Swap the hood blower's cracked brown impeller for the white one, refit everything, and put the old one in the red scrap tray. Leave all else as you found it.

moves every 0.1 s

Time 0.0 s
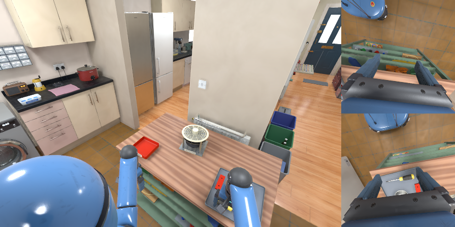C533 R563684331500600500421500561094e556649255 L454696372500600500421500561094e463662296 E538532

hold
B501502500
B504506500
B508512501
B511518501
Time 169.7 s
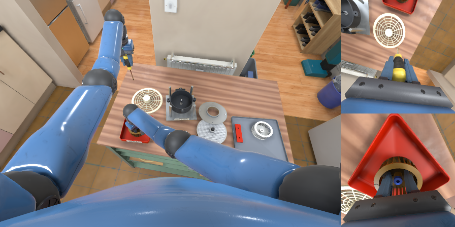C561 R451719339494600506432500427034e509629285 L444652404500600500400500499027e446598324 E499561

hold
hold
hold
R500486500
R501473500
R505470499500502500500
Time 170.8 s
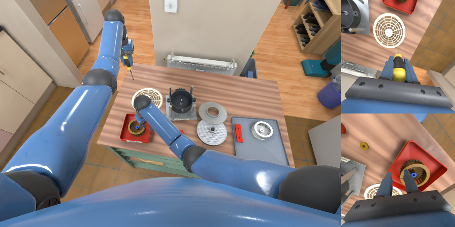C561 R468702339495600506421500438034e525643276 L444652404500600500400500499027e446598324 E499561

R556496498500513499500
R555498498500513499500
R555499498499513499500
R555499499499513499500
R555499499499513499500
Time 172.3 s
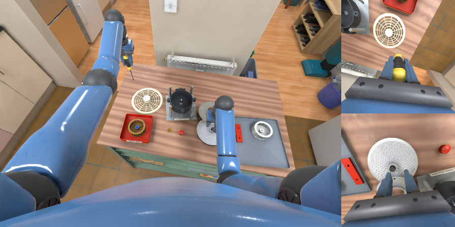C561 R562701337500600503401499510034e556654256 L444652404500600500400500499027e446598324 E499561

R554502499500512499500
R554502499499512499500
R554501499499513499500
R555502499499513500500
R555502500500513500500
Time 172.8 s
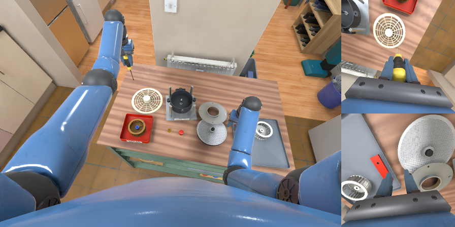C561 R592702336500600502406499534034e562653260 L444652404500600500400500499027e446598324 E499561

R554501500500513499500
R554501499499512499500
R555501499499512500500
R554501499499513500500
R553501499500513500500
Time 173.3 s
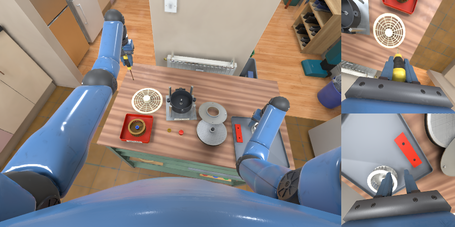C561 R622703335500600500417500556034e574649269 L444652404500600500400500499027e446598324 E499561

R550500499500512499500
R538499499499509499500
R524499499500506500500
R512499499
R503499500
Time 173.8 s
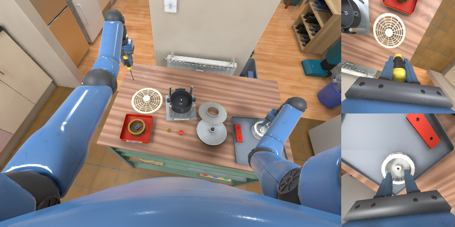C561 R637703335499600500425499566034e584644275 L444652404500600500400500499027e446598324 E499561

hold
hold
R499512500
R499524499
R499526499
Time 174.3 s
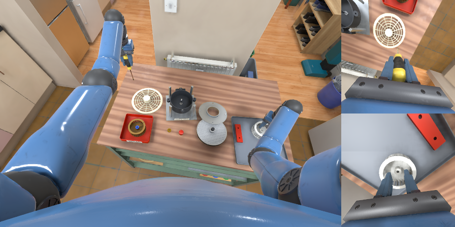C561 R637710335500600500425500566034e584644275 L444652404500600500400500499027e446598324 E499561

R500522499
R500519500500500499500
R500516500
R499509500
hold
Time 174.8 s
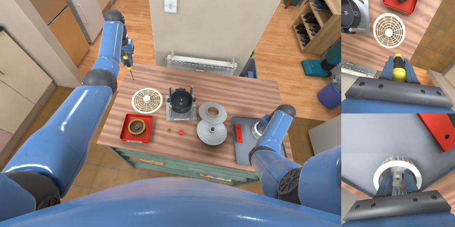C561 R637718335501600500425500566034e585643276 L444652404500600500400500499027e446598324 E499561

hold
R500499499500500500494
hold
hold
hold
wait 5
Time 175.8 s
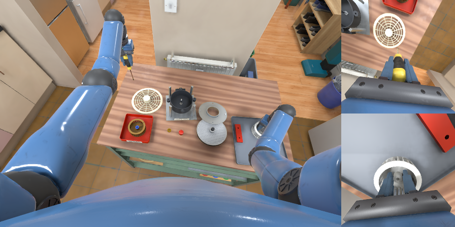C561 R637718335501600500425500566028e585643276 L444652404500600500400500499027e446598324 E499561

R500500500500500500494
hold
R500500500500500500494
hold
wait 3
R500487500
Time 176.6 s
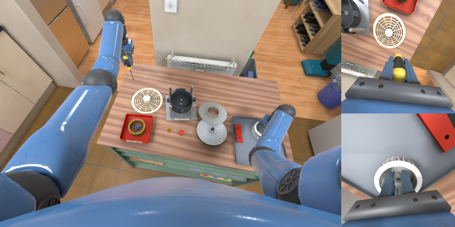C561 R637718335501600500425500566021e585643276 L444652404500600500400500499027e446598324 E499561

R497473501500498500500
R485466505500495500500
R472465509500492500500
R464467513499490500500
R460471515499489501500
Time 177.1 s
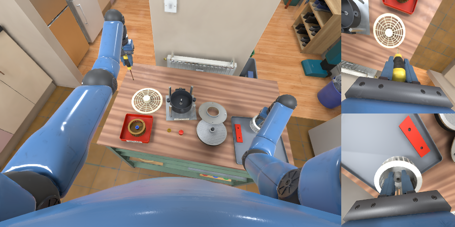C561 R628703338501600500419501559021e578646274 L444652404500600500400500499027e446598324 E499561

R457474516500489501500
R456477516500490501500
R456478516500490501500
R456479516500489500500
R455481516500489500500
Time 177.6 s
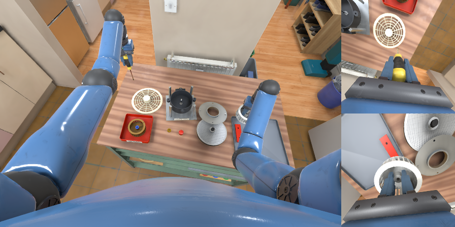C561 R602688348501600500408501539021e570647276 L444652404500600500400500499027e446598324 E499561

R454483516500490501500
R454484517500490501500
R454485518500490500500
R454487518501490500500
R453489517501489501500
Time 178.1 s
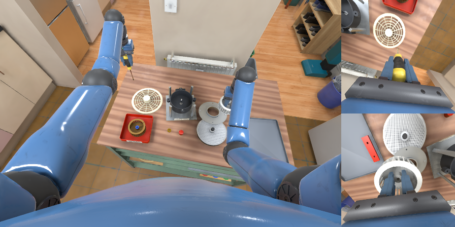C561 R576680357501600500402501520021e562646282 L444652404500600500400500499027e446598324 E499561

R452491517500489501500
R452493517500490500500
R452496517500490500500
R452498517500490501500
R453501518500490501500
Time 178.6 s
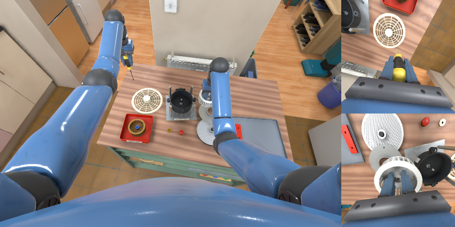C561 R552677366501600500400501502021e553641290 L444652404500600500400500499027e446598324 E499561

R453506517500490500500
R454511516500490500500
R455516516500490500500
R459522515501490501500
R466526513501490501500
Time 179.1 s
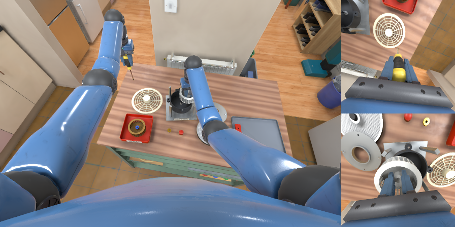C561 R525685376501600500402501481021e542634298 L444652404500600500400500499027e446598324 E499561

R478522508501493501500
R488514504501496500500
R495507502500498500500
hold
hold
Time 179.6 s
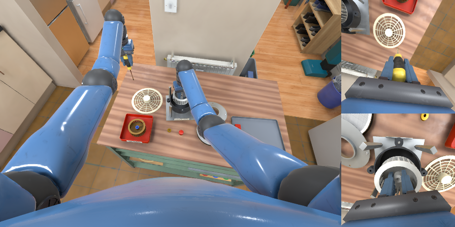C561 R517692378500600500404500473021e539631301 L444652404500600500400500499027e446598324 E499561

hold
R502506499
R502513499
R502515499
R501513500
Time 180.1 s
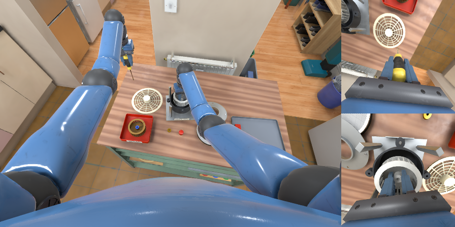C561 R518696378500600500404500473021e539631301 L444652404500600500400500499027e446598324 E499561

R501513499
R501513499
R501510500
R501505500500500500500
hold
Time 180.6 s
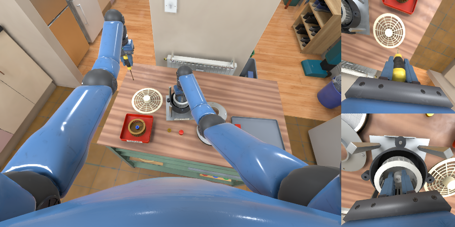C561 R518700379500600500404500473021e539630302 L444652404500600500400500499027e446598324 E499561

hold
R501510499
R501518500
R501521500
R501520499
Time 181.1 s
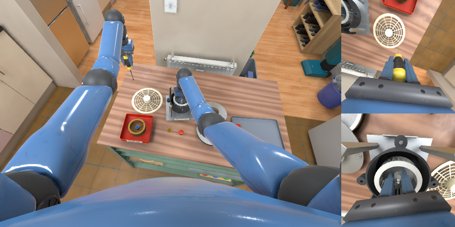C561 R518705379500600500404500473021e539629304 L444652404500600500400500499027e446598325 E499561

R501513499
hold
hold
hold
R501503500500500500512
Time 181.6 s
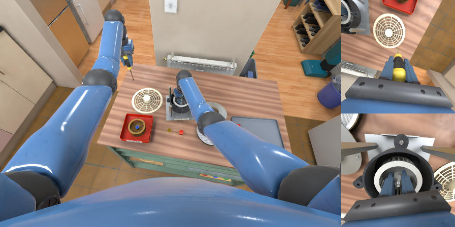C561 R518707379500600501404500473021e538629304 L444652404500600500400500499027e446598325 E499561

R501501500
R501500500
hold
hold
R500499499
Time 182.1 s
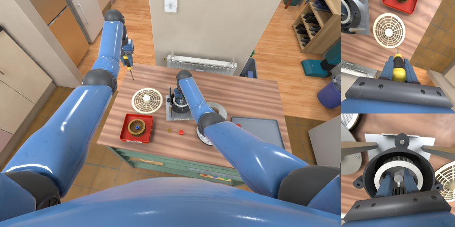C561 R518707378500600500404500473033e539629303 L444652404500600500400500499027e446598324 E499561

hold
hold
hold
R500487500
R500474500
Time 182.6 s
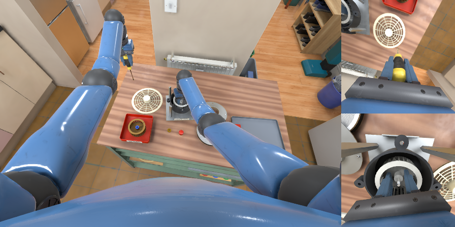C561 R518707378500600500404500473033e539630302 L444652404500600500400500499027e446598324 E499561

R500469499
R499468498
R493466495500497500500
R484466490499493500500
R471475483499491500500
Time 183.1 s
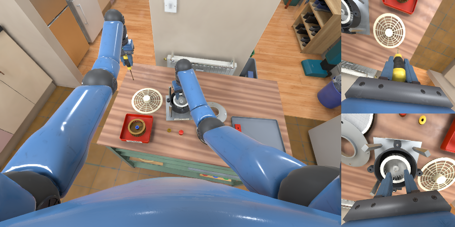C561 R515687376500600500405500468033e538632299 L444652404500600500400500499027e446598324 E499561

R461485477500491500500
R456495474500490500500
R454501473500490500500
R455505473500490500500
R456508474500490500500
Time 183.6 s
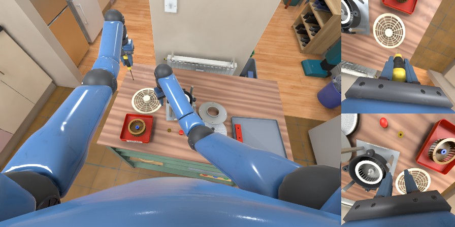C561 R491684362500600501413501451033e529635292 L444652404500600500400500499027e446598324 E499561

R456511474500491501500
R456513474501491501500
R457514474500490501500
R457515474500490501500
R457516475500490501500
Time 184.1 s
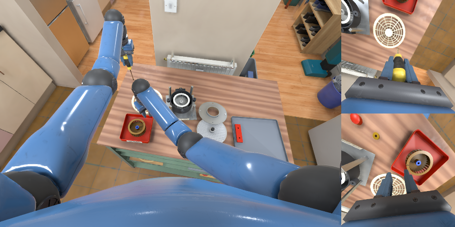C561 R467692348499600501423500436033e519635286 L444652404500600500400500499027e446598324 E499561

R460517476500491500500
R468515481501493500500
R477512487501495501500
R489506493500497501500
hold
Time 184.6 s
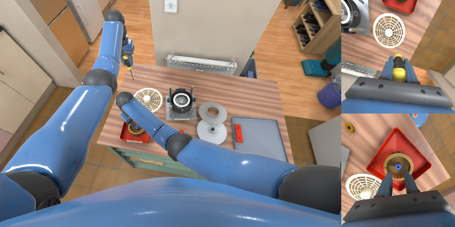C561 R452699339499600502432501427033e511631284 L444652404500600500400500499027e446598324 E499561

hold
hold
R500499500
hold
R500506500
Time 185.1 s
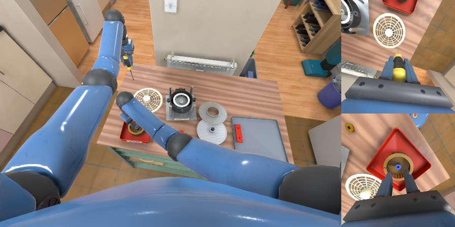C561 R452699339499600502432500427033e511631284 L444652404500600500400500499027e446598324 E499561

R500518499
R501525499
R501523500
R500520500
R500518500
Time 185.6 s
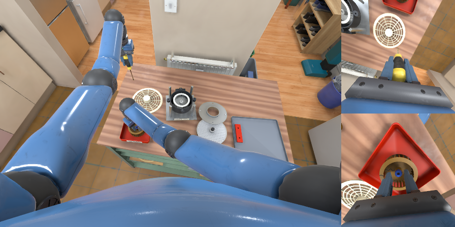C561 R452711339499600501432500427033e509629285 L444652404500600500400500499027e446598324 E499561

R500513500
hold
hold
R500499499500500500467
hold
hold
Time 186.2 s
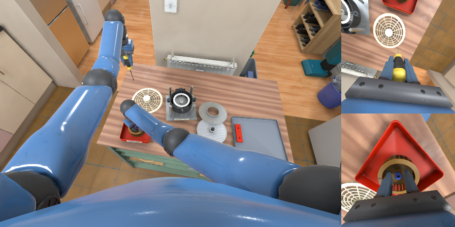C561 R452714339499600501432500427033e507627287 L444652404500600500400500499027e446598324 E499561

hold
hold
hold
hold
hold
R500486500
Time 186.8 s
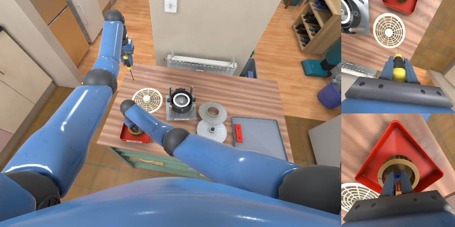C561 R452714339499600501432500427018e507627287 L444652404500600500400500499027e446598324 E499561

R502472501500501500500
R511464506500504500500
R522461512500507500500
R532463518500509500500
R538468522499510500500
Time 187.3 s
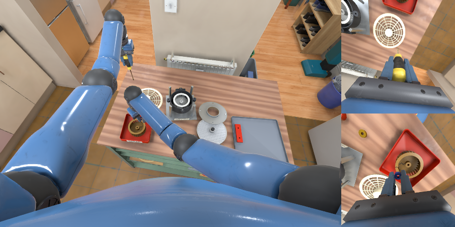C561 R462693345498600502424500435018e516634284 L444652404500600500400500499027e446598324 E499561

R542473524499510499500
R544477526500510499500
R545481527500510499500
R545484527500510500500
R546488527500510500500
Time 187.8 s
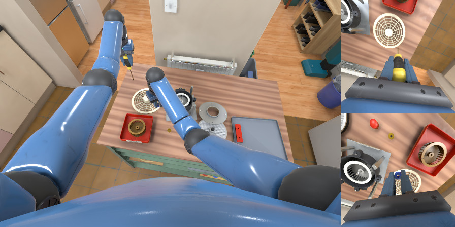C561 R487682360498600502413499451018e526636290 L444652404500600500400500499027e446598324 E499561

R547493527500510499500
R546499527500510499500
R546506527500509500500
R544515526501509500500
R539522523501509500500
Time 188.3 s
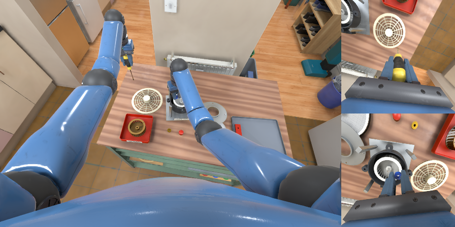C561 R512686375499600502405500468018e536634297 L444652404500600500400500499027e446598324 E499561

R527523516500507500500
R515518509500505500500
R507510504501503499500
hold
hold
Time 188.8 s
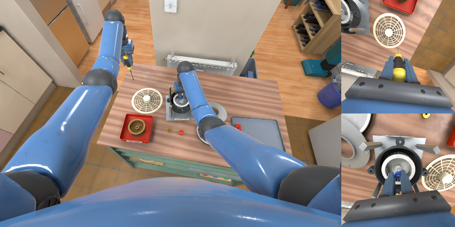C561 R518693379500600502403500474018e539632300 L444652404500600500400500499027e446598324 E499561

hold
R499507499
R499515499
R499517499
R500515499
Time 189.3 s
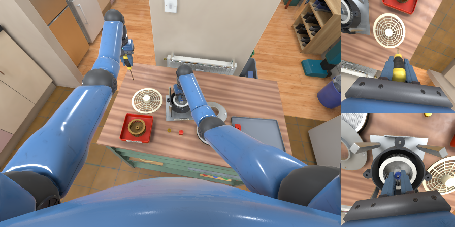C561 R518699378500600502404500474019e539632300 L444652404500600500400500499027e446598324 E499561

R500513499
R500516499
R500517499
hold
hold
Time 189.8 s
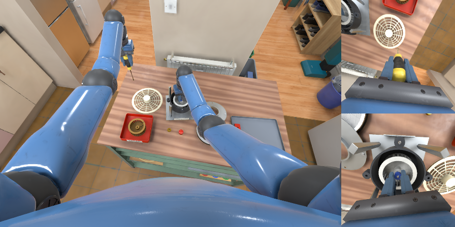C561 R518699381500600503403501474018e539631303 L444651405500600501400500499027e446598326 E499561

hold
R500522498
R500526499
R500527499
hold
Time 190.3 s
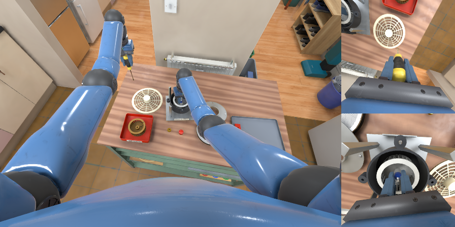C561 R518703379500600502404500474019e539631303 L444651404500600501400500499027e446598326 E499561

hold
hold
R500512500
R500513501
hold
